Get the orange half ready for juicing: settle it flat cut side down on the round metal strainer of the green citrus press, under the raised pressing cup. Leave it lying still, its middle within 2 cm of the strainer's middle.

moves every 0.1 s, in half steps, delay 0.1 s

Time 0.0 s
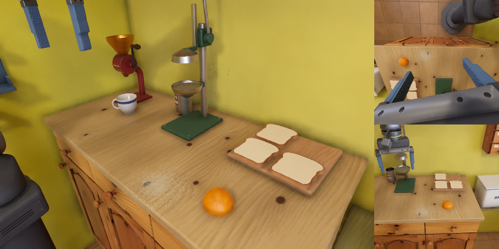C528 R437520367500600500412500547110

hold
R506508500496496502500
R516522499492490503500
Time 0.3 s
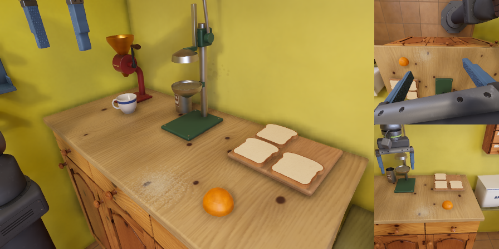C528 R437520367500600499411500546110

R530540496485486507500
R540554495479480509500
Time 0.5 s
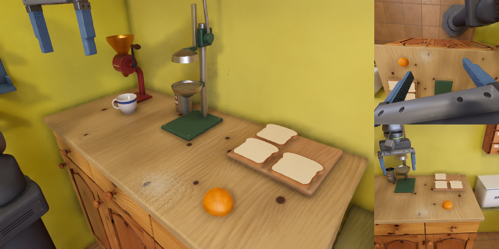C528 R439524367498600496410500543110

R548564495477474510500
R549564493475474508500
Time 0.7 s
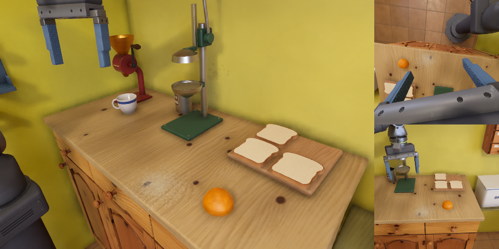C528 R444530366495599487406500535110

R553566494473474506500
R551562494474474504500
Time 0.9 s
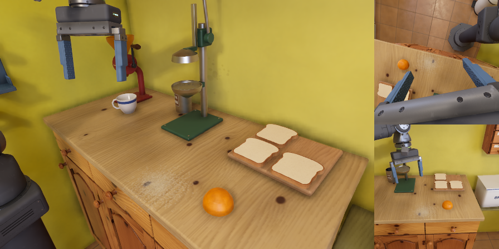C528 R450538366494597477403500525110

R553562494474474504500
R554562496472474502500
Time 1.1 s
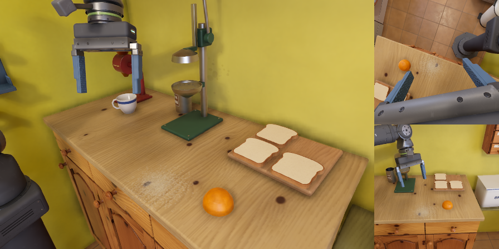C528 R455544365495594466401500515110

R556564496472474502500
R554564496472474500500
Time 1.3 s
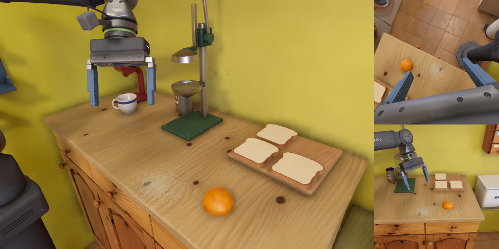C528 R462552365498590456400500505110

R555564494472474498500
R556562496474474496500
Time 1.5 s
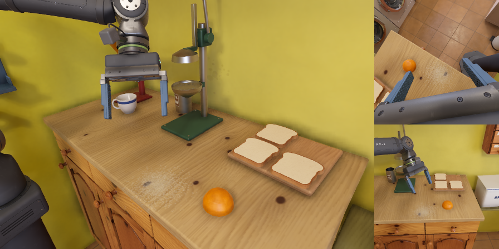C528 R468559364502584446400500495110

R556562496474474496500
R554560496474474494500
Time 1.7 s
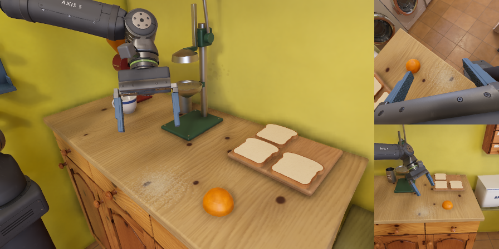C528 R474566364509579439401500485110

R558562498474472492500
R556558498474474492500
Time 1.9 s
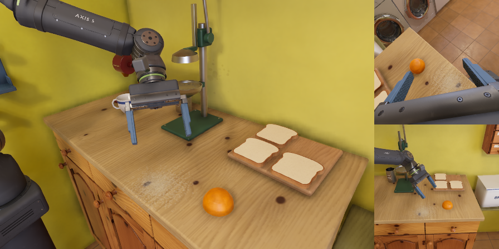C528 R480572363517572433403500475110

R558562498473474490500
R558560498475474488500
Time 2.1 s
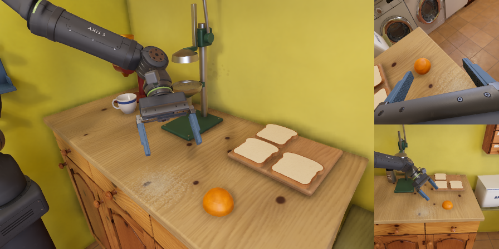C528 R487579363526564428406500466110

R558560498475474488500
R554554500477476486500
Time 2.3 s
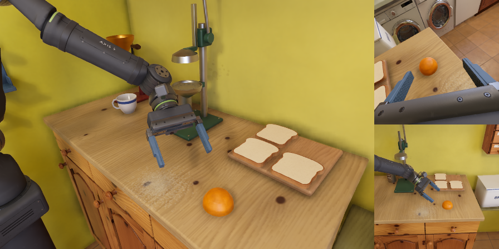C528 R493586363536556425410500456110

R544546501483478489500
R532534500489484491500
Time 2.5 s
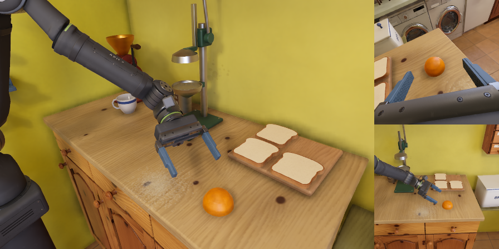C528 R498590363543549424413500450110

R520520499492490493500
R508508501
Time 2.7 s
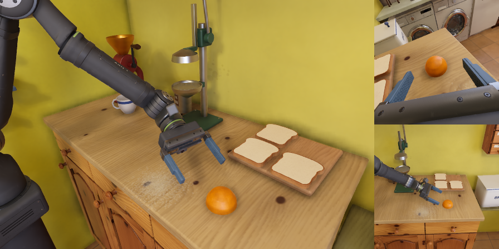C528 R502595363550543425417500444110

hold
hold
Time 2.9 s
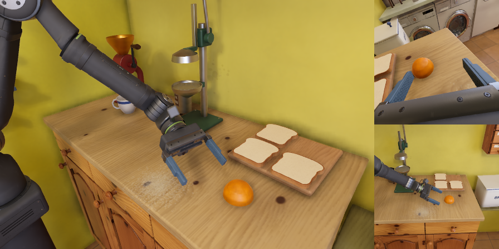C528 R503596363552542426418500443110

R514500503500494500500
R531500508500484500500
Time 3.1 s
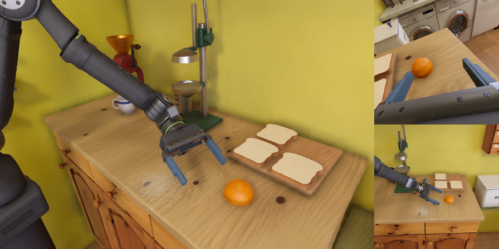C528 R503596363552542426418500443110

R549504510500476500500
R560512506500472500484
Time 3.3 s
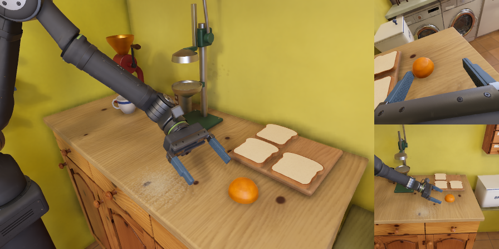C528 R507596364557542430423500437110

R559526494500478500500
R549536481500488500473
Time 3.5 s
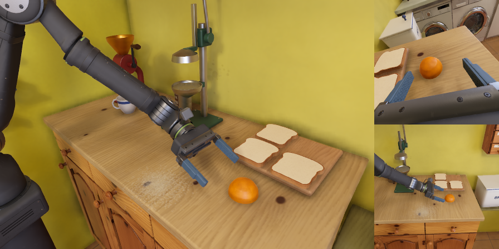C528 R514598365564542436429500429110

R538536475
R528530476500498500492
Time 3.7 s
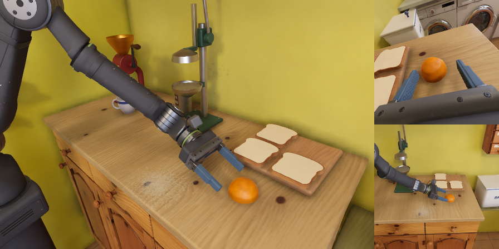C528 R519602362566543438432500427083

R520524479
R515520485
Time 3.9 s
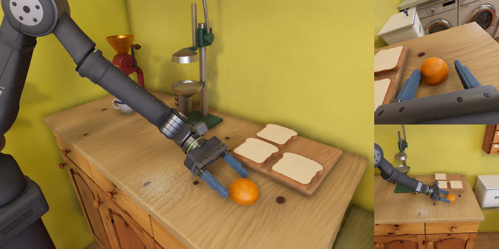C528 R522604360567542438432500427077

R507514492
R502506496
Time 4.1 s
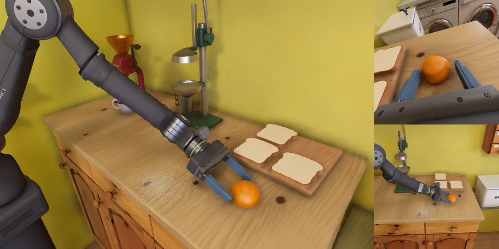C528 R523606358567542439432500427077

hold
hold
R506500500500500500503
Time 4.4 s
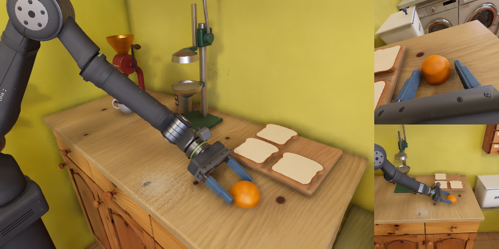C528 R524607358567542439432500426077

R512500501
R514500497
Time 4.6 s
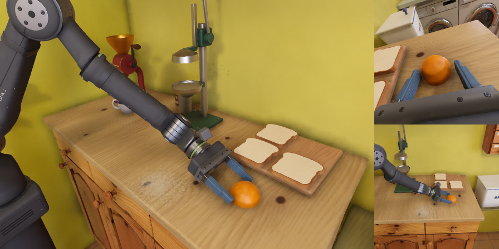C528 R524607358567542439432500426077

R513500491
R509500491
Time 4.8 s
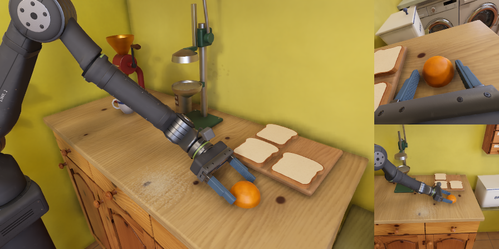C528 R526607358567542439432500426080

R506500494
R504500498
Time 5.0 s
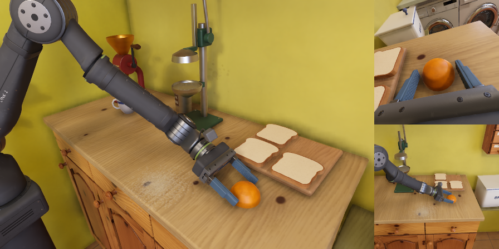C528 R527607357567542439432500427080

hold
hold
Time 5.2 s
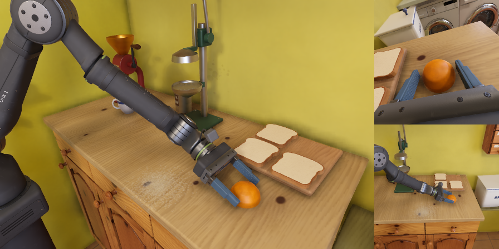C528 R527607357567542439432500427080

R500500500500500500497
hold
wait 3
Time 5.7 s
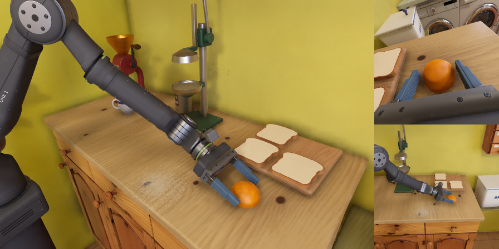C528 R527607357567542439432500427080

R500500500500500500497
hold
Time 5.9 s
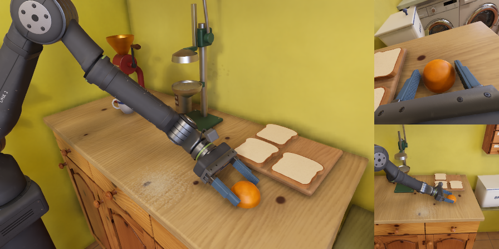C528 R527607357567542439432500427077

R500500500500500500497
hold
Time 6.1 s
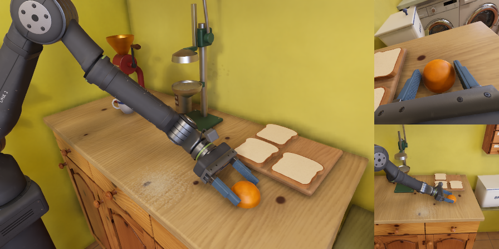C528 R527607357567542439432500427074

R500500500500500500497
hold
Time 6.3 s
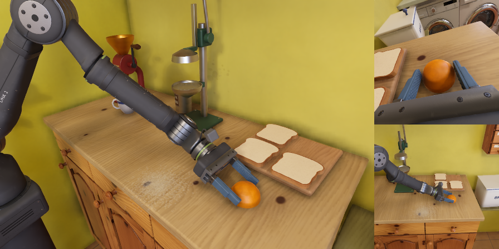C528 R527607357567542439432500427071

R500500500500500500497
R500500500500500500497
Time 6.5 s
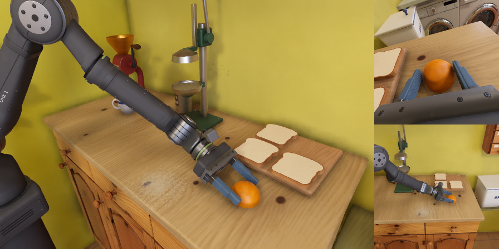C528 R527607357567542439432500427070

R500500500500500500497
hold
R500500500500500500497
hold
R498490504
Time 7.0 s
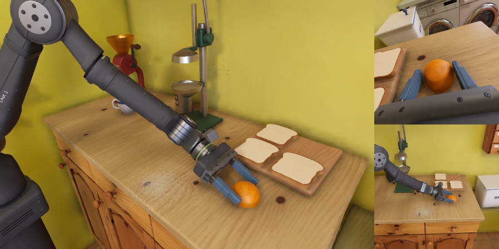C528 R527607357567542439432500427068

R495472508500500500497
R487448515500498500500
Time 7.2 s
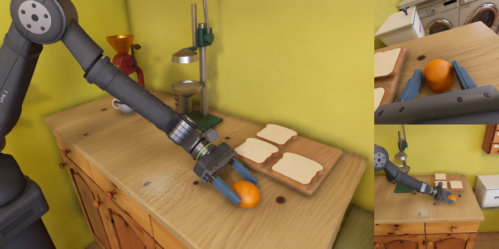C528 R527606357567542439432500427068

R478430525500496500500
R467420536500492500500
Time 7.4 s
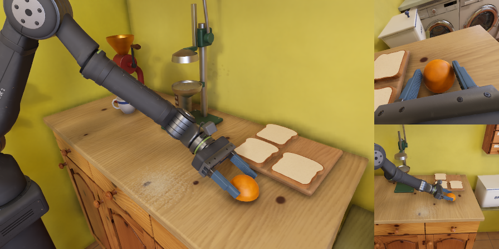C528 R526601358567543439433500426068

R457428547500486500500
R444436556500482500500
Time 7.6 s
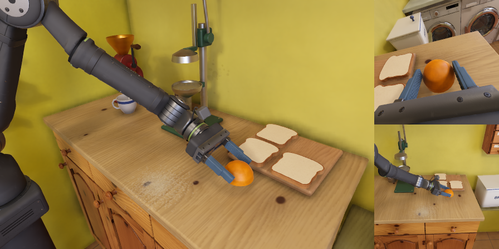C528 R522592362569543441435500424068

R437450562500478500500
R435458568500476500500
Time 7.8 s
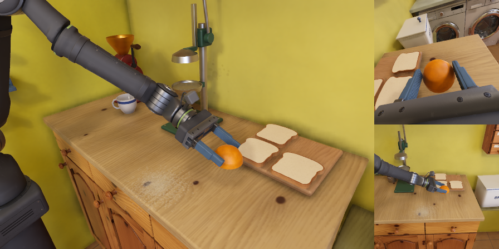C528 R516585369573542446440500420068

R433460567500476500500
R433462567500476500500
